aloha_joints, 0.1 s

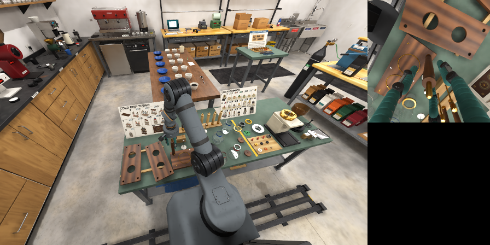R joints -4 -15 42 120 -6 21 26, 526 114 176, 1 0 -100, 21 98 0, 56. Torso joints 873. Base. Camera 18 150 947, 66 -16 -73, -23 -97 0
[-0.062, -0.267, 0.726, 2.096, -0.104, 0.358, 0.458, 0.44, 0.873, 0.000, 0.000, 0.000]

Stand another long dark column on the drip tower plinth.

[-0.062, -0.268, 0.704, 2.099, -0.109, 0.380, 0.452, 0.44, 0.873, 0.000, 0.000, 0.000]
